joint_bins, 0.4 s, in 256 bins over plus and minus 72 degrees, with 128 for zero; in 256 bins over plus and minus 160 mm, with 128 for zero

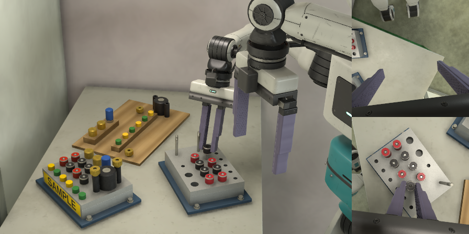R joints 108 99 -101 135 -86 82 -4, 325 -350 95, 20 16 -97, 64 -76 0, 21. L joints 139 13 -111 74 -43 98 -125, 437 57 344, 0 0 -100, 0 100 0, 128. Torso joints 317. Base. Camera 946 826 894, -36 -80 -47, -91 40 1

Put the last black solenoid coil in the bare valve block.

126 128 126 128 126 125 128 24 128 128 128 128 128 128 128 255 128 128 128 128
